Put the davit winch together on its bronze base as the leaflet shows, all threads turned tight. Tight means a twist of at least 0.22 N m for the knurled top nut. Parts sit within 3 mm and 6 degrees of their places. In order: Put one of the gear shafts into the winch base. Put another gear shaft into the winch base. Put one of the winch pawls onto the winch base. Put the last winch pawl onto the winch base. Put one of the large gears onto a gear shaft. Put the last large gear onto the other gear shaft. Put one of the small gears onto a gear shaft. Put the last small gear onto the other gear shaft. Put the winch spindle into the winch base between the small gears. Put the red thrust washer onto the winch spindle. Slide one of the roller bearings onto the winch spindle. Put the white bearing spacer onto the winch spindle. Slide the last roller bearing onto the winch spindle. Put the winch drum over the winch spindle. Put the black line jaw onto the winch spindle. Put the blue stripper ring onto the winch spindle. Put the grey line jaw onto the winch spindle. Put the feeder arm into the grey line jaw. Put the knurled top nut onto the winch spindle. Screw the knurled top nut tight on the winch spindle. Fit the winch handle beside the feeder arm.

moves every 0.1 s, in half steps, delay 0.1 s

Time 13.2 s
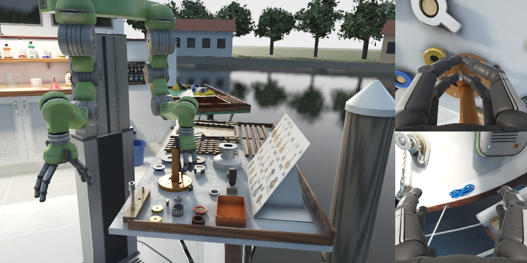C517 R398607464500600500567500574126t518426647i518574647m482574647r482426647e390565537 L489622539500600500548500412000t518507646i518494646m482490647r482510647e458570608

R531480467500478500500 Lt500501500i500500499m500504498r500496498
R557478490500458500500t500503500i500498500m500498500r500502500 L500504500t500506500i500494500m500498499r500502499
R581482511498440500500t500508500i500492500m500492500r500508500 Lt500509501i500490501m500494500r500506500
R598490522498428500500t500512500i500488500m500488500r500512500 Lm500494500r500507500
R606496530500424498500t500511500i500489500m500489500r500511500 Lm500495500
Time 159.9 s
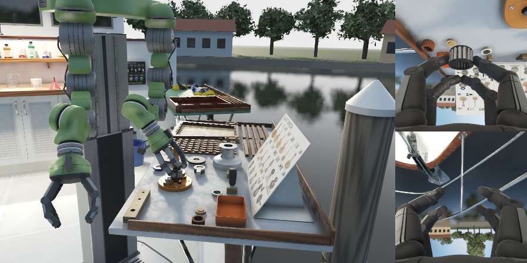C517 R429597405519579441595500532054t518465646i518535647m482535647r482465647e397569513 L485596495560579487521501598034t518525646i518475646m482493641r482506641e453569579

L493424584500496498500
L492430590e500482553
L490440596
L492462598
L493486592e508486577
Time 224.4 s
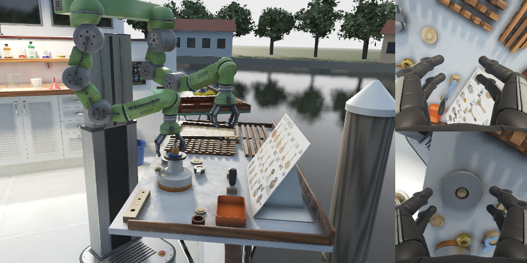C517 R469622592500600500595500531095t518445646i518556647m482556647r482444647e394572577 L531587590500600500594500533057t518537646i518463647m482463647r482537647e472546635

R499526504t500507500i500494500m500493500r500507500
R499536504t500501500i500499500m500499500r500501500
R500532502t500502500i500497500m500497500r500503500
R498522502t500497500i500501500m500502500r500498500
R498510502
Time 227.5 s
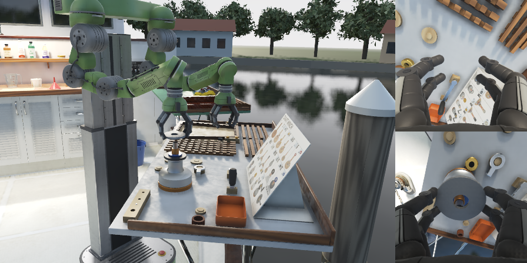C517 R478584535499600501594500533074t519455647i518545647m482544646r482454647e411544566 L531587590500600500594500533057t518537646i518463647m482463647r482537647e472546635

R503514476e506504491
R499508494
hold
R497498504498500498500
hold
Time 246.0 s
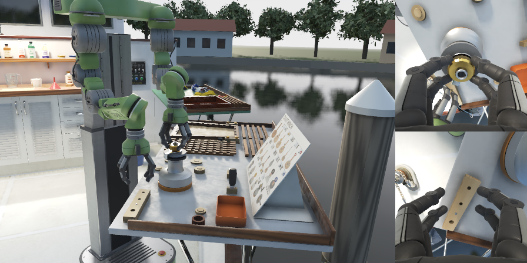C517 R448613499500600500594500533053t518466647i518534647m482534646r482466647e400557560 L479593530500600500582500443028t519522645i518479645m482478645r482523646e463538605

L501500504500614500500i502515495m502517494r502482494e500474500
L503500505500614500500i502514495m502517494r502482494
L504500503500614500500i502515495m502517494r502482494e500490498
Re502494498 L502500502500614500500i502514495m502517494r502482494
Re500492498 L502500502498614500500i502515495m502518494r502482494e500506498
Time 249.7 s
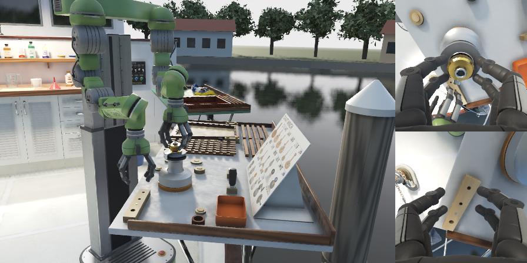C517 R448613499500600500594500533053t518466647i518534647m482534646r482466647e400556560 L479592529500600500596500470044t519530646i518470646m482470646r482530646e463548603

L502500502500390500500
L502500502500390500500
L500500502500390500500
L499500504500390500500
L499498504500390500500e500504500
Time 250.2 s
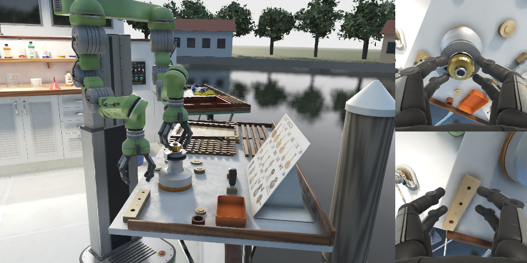C517 R448613499500600500594500533053t518466647i518534647m482534646r482466647e400556560 L479592529500600500583500556044t519530646i518470646m482470646r482530646e464552602

Re503506496 L499498504500390500500e500494500
L499498504500390500500
L499500504500390500500e500504500
L500498502498390500500t500498500i500502500m500502500r500498500
L502500502500390500500t500493500i500508500m500508500r500492500
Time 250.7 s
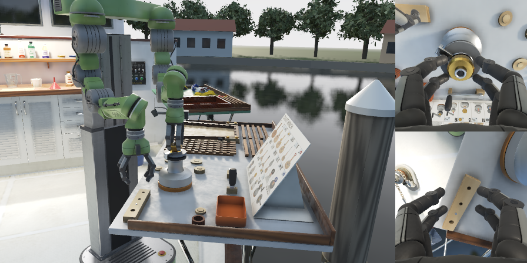C517 R448613499500600500594500533053t518466647i518534647m482534646r482466647e400556560 L479592530500600500499500600044t519530646i518470646m482470646r482530646e464553601

L499500504500396500500t500489500i500511500m500511500r500489500e501506496
L499498504500434500500t500497499i500505499m500505499r500495499
L499498504500474500500t500494498i500510497m500510497r500490497
Lt500491496i500515494m500515494r500485494
Li500515495
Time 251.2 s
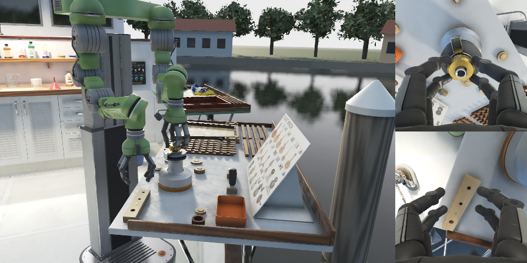C517 R448613499500600500594500533053t518466647i518534647m482534646r482466647e400556560 L479593529500600501435499576031t519524646i518477646m482477646r482522646e464554601

hold
Lt499491498m500514496
L499494504i500515495r500485495
hold
Lt500491497i500516495m500515495
Lr500484495
Lt500490497
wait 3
L501494504498524500500
L501496504498568500500e499484504
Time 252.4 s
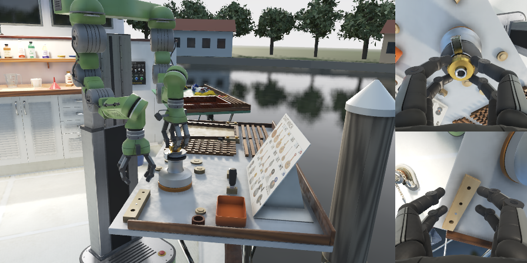C517 R448613499500600500594500533053t518466647i518534647m482534646r482466647e400556560 L479592530500600500440500580029t519522646i518478646m482478646r482521646e464554601

L499496504500602500500
L499496504500614500500
L499496504500616500500
L499496504500616500500
L499496504500616500500
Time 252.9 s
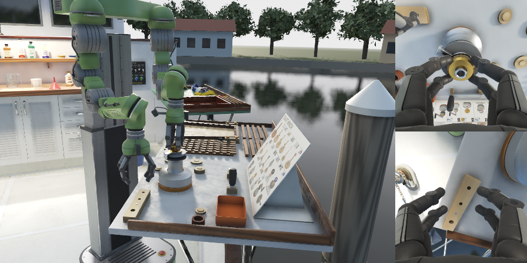C517 R448613499500600500594500533053t518466647i518534647m482534646r482466647e400556560 L479593529500600501532499595028t519522646i518477646m482478646r482521646e463549602

L499496504498614500500
L501496506498614500500e499476506
L501496506500616500500
L501496506500616500500
L499496506500616500500i500517494m500516494
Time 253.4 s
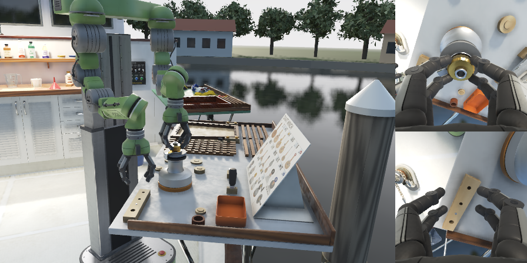C517 R448613499500600500594500533053t518466647i518534647m482534646r482466647e400556560 L479593529500600500598500520028t519522646i518477646m482478646r482521646e463544604

L501496506500614500500
L501496506500614500500
L501496506500616500500
L501496506500616500500
L501496506500614500500
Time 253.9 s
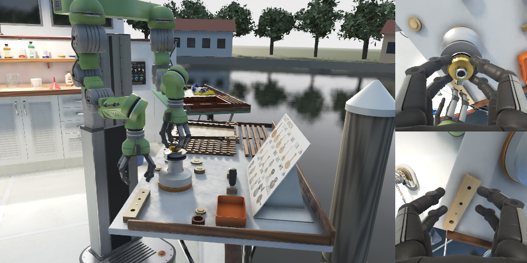C517 R448613499500600500594500533053t518466647i518534647m482534646r482466647e400556560 L479593529500600500568500426028t519522646i518478646m482479646r482522646e463540605

L501496504500614500500
L501496504500616500500
L501496504500616500500
L501496504500616500500
L501496504500614500500
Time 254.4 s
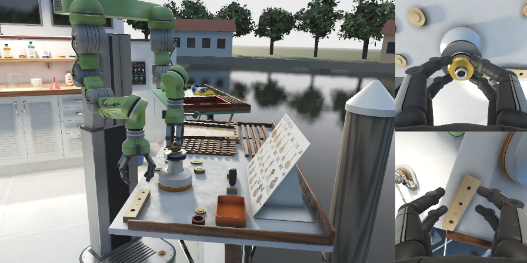C517 R448613499500600500594500533053t518466647i518534647m482534646r482466647e400556560 L479593530500600501471501404028t519522646i518478646m482479645r482522646e463535605

L501496504498616500500
L501496504498616500500e502496500
L501496504500616500500e501502496
L501496504500614500500e501502494
L501496504500614500500
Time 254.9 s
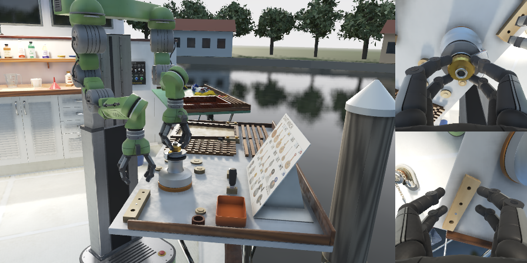C517 R448613499500600500594500533053t518466647i518534647m482534646r482466647e400557560 L479593530500600500406500466028t519522646i518478646m482479645r482522646e463534605

Re502498498 L501496504500616500500e500496498
L501496504500592500500
L501496504500548500500
Li501516494m501515495r501484494
hold
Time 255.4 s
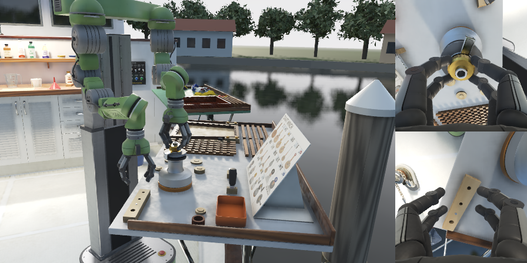C517 R448613499500600500594500533053t518466647i518534647m482534646r482466647e400556560 L479593530500600500407500537028t519522646i518478646m482479645r482522646e463533605

hold
L499494504t499495499i501508498m501507498r501492498
Lt500499500i500500501m500501500r500499500
L499492504t500501500i500499500m500499500r500501500
L499492504500492500500t500501500i500499500m500499500r500501500
L499494504500456500500t500502499i500498499m500498499r500502499
L499498504500416500500t500503500m500497500r500503500
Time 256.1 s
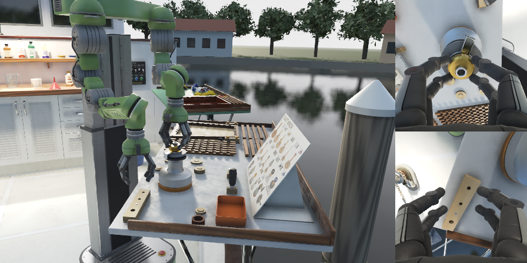C517 R448613499500600500594500533053t518466647i518534647m482534646r482466647e400556560 L479592530500600500403500525033t519524646i518475646m482477646r482524646e463533605

L501500504500396500500t500505500i500494500m500494500r500507500
L502500502500392500500
L500500502500392500500t499503500
L499500504500392500500t499502500m500497500
L499500504500392500500m500498500
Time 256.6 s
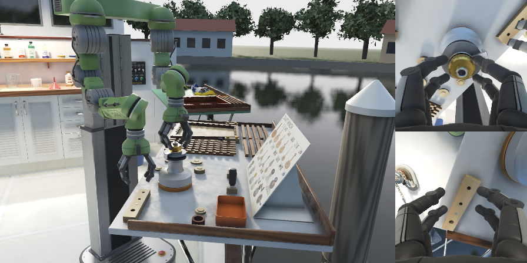C517 R448613499500600500594500533053t518466647i518534647m482534646r482466647e400556560 L479592530500600500423500436044t519530646i518470646m482471646r482530646e463539605

L499500504500390498500m500499500
L500498502500390498500m500499500
L500498502500392500500m500500501
L499498504500392500500
L499500504500392500500
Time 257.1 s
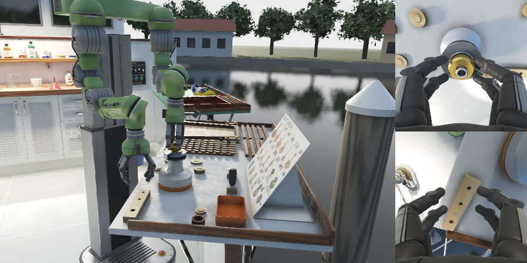C517 R448613499500600500594500533053t518466647i518534647m482534646r482466647e400556560 L479592530500600500501500400045t518530646i518470646m482469646r482530646e463543604

L500500502498392500500
L500498502498392500500
L499498504500392500500
L499500504500392500500
L501500504500392500500
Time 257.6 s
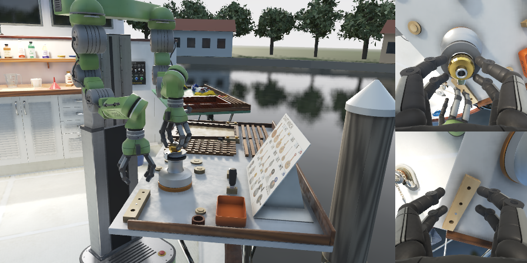C517 R448613499500600500594500533053t518466647i518534647m482534646r482466647e400556560 L479592530500600500588500453045t518530646i518470646m482470647r482530646e463549603

L502498502500392500500
L500498502500392500500
L500500502500392500500
L499500504500392500500
L499500504500390500500e502502498
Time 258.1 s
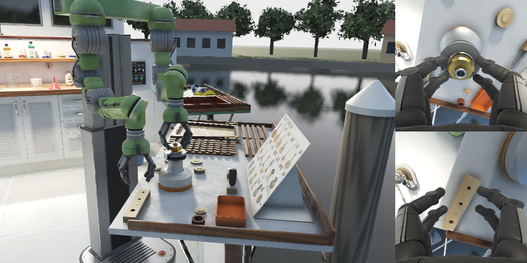C517 R448613499500600500594500533053t518466647i518534647m482534646r482466647e400556560 L479592530500600500593500537045t518530646i518470646m482470647r482530646e463552602

L499498504500390500500
L499498504500392500500e502500498
L499500504498392500500e502500500
L502498502498392500500t500498500i500502500m500503499r500498500
L499500504500392500500t500492500i500508500m500509499r500492500e502500498
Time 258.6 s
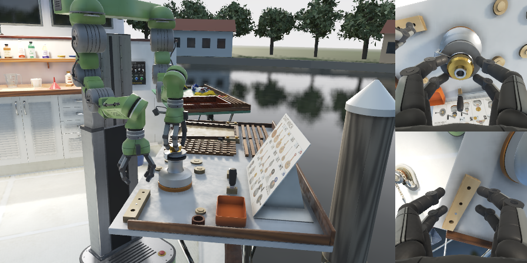C517 R448613499500600500594500533053t518466647i518534647m482534646r482466647e400556560 L479592530501600500521500598045t518530646i518470646m482470647r482530646e464553602

L500498502500398500500t500494500i500505500m500505500r500495500
L500498502500434500500t500496499i500506499m500507499r500494499e502496500
L501498504498482500500t500494498i500512497m500512497r500488497
L501498504498542500500t500491497i500516495m500516495r500485495
L499498504500590500500t500493498i500511497m500511497r500490497
